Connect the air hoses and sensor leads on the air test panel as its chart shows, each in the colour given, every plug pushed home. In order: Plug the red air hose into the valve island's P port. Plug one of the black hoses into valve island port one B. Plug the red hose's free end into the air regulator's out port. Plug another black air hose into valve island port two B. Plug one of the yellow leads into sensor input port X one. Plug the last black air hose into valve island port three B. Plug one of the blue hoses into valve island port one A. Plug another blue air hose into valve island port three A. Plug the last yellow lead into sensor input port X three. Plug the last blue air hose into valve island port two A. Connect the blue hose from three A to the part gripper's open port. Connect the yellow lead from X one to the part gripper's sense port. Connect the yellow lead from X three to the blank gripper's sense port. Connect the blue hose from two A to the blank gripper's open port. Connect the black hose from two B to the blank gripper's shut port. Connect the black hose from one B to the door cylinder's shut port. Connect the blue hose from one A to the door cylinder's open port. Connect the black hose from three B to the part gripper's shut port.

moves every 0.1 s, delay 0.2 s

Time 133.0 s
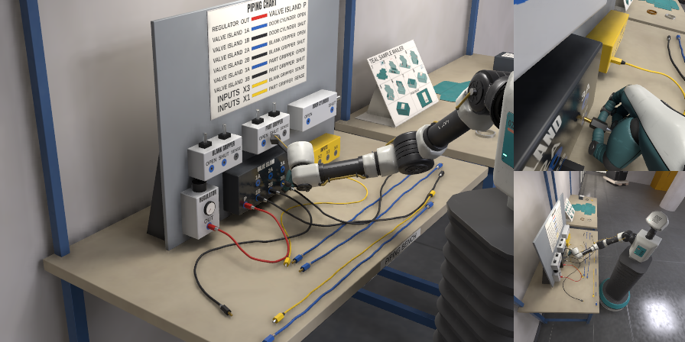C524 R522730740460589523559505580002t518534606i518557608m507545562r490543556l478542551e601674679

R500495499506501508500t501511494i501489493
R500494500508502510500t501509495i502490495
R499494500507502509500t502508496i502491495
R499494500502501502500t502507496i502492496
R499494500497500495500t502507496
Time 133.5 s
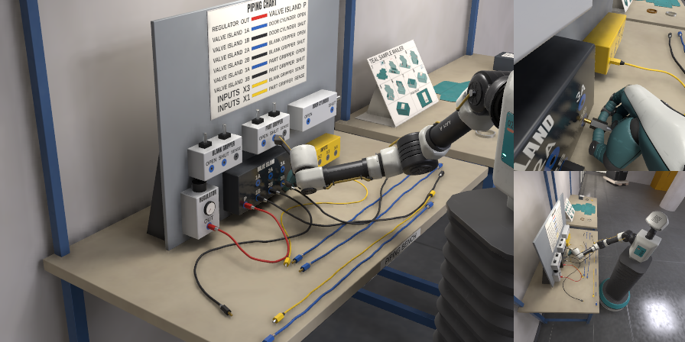C524 R521729740454584529560505580002t517534606i518557607m507545562r490543556l478542551e604675680

R499495500495500494500i501493496
Rt502506497
hold
hold
R500496500500501500500t502509495i502491495m500500501r500500501l500500501
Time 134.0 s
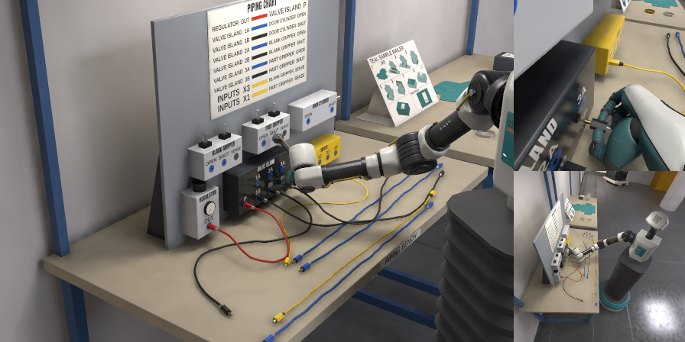C524 R521729740456585528561506579002t517534606i518558608m507545562r490543556l478542551e603675680

R499495499500502500500t502516490i503484490m500500502
R498496499500503500500t503524484i505478484l501500501
R497496499500503500500t504524484i505477483
R497496500t504525483i505476482m500500499
R497496501501501500500r500500499l500500499
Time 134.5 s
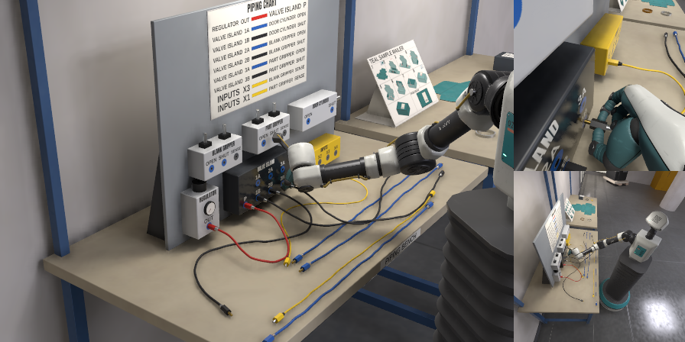C524 R521728740457585529563506578002t518534606i519558608m507545564r490543557l478542551e602675679

hold
hold
hold
hold
hold
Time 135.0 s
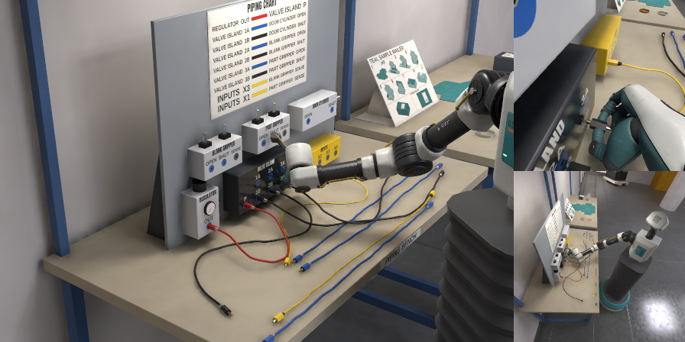C524 R520728740457585530564505577002t518535606i518558608m507545563r490543556l478542551e600675678

R498496501500499500500
R496496502500498500500
R494496502500498500500
R492495503
R491495503
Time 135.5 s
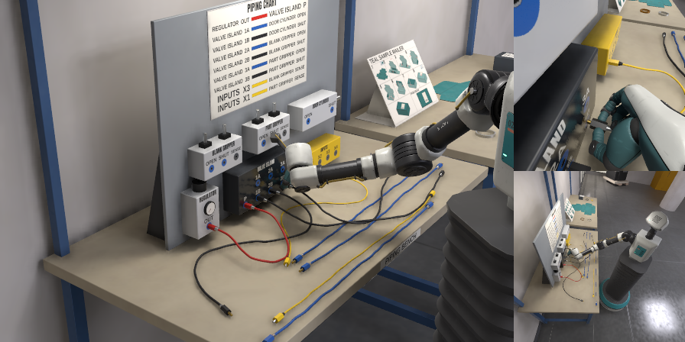C524 R520728740457586529563505577001t518535606i518558608m507545563r490543556l478542551e599675678

R490495503
R489495502500500501500
R489495502500501501500
R490495500500501500500
hold
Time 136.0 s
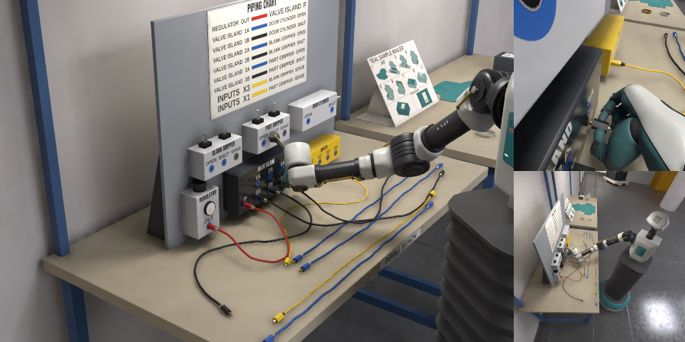C524 R519728741457586529563505577001t516535606i518558608m507545563r490543556l478542551e597674676

hold
R492495499500500501500
hold
hold
R495495498
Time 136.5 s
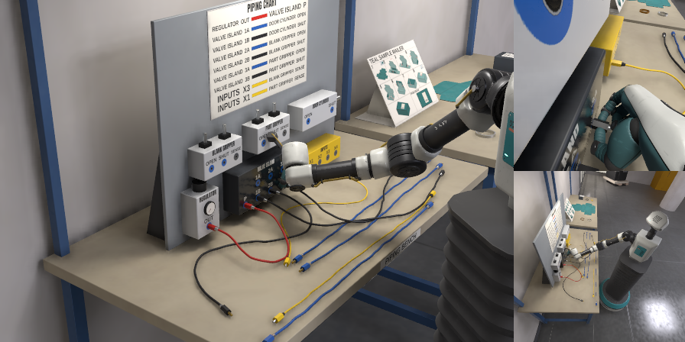C524 R518728742458586530565505576001t516536605i518559609m507545563r490543556l478542551e595674675

R498496497
R501496496
R503496495
R503496495
hold
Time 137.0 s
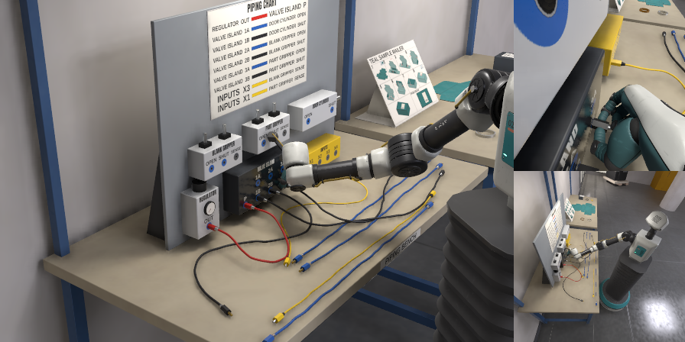C524 R519728741458586530565506576001t516536606i518559609m507545563r490543556l478542551e596674676

hold
R502497498
hold
hold
hold
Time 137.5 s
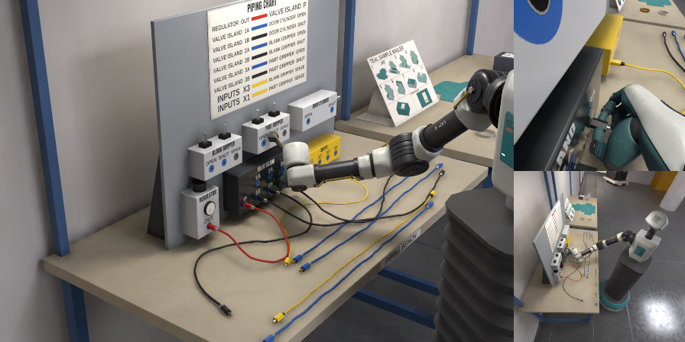C524 R519728741457586530564506576001t517536606i518558609m507545563r490543556l478542551e598674677

Rt503521486i505478484
Rt501509495i502490495
Rt500499500i500501500
R502497498t500497500i500503500
Rt500495501i499504499
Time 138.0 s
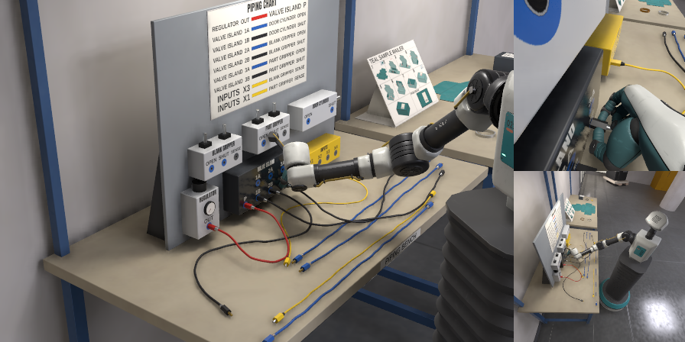C524 R519728741457586530564506576001t517535606i518559609m507545563r490543556l478542551e598674677

Rt500492500i499507499m500499504r500499504l500499503
Rt500495500i499506499m500499506
Ri500503500m500500506r500497504l501498506
Rm500500506r500499505l501500503
R502495497i500499500m500500505r500499505l500500503
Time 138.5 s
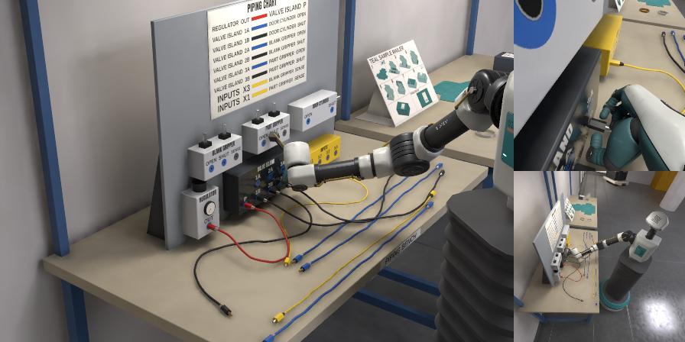C524 R519728741457586530564506576013t517527606i517567608m507544567r490542559l478541553e598674677

R504492495m500499504r500500504l500500502
R507487493501499500500
R508484491501498500500l501500501
R508481487500495499500r500500501l501500501
R508481481500492499500
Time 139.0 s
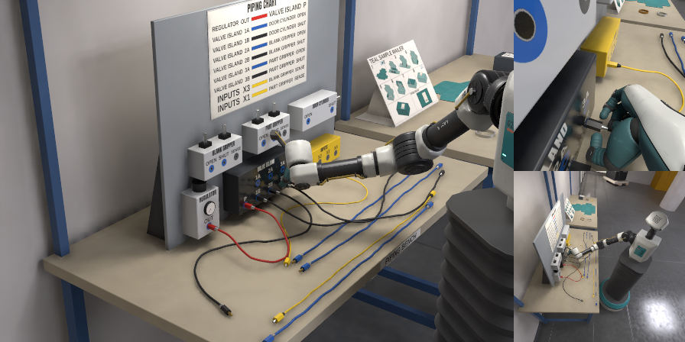C524 R521725739457585530564505577012t517527606i517566608m507543574r490540565l478540558e600674679

R506484476501488498500
R505489471501485498500l500499501
R503493467501482498500
R503496465500480498500
R502498464500479497500
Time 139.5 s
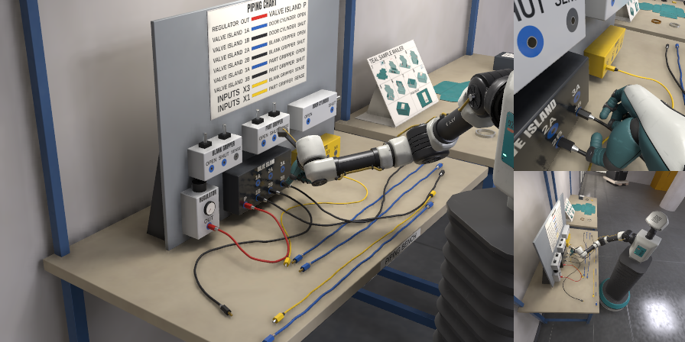C524 R523719729455586523550503587012t517527606i517566608m507543574r490540566l479539559e612671687

R501498465501479497500
R501498464501479498500
R501498464501479498500
R501499465501479498500
R501500465501480498500
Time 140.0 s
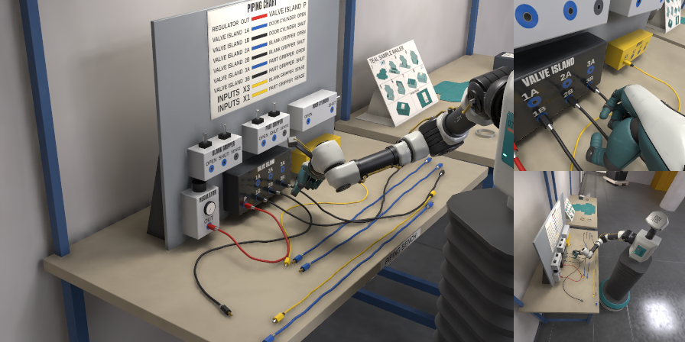C524 R524718712452588509518500598012t517527606i517566608m507543574r490540566l479539560e621667693

R501501465501480498500
R501501464501479497500
R500503464501479497500
R500505464501479497500
R501507465500479498500
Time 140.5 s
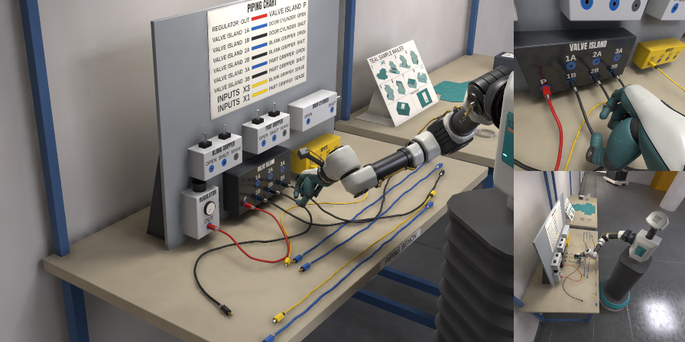C524 R525719695456589495484498599012t517527606i517566608m507543574r490540566l479539560e627666694

R501507466500479498500
R501508466501479498500
R500509465501480498500
R500509466501480498500
R500508466501480498500
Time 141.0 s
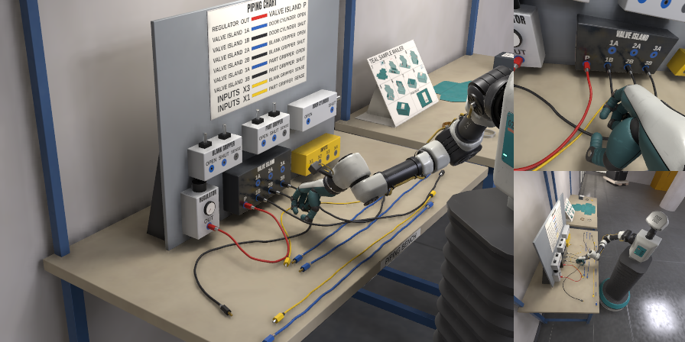C524 R526723678463591482452498587012t517527606i517566608m507543574r490540566l479539560e633672689

R500508466501479498500
R500508466501480498500
R500508470501482498500
R500506475500485498500
R500504482500489498500
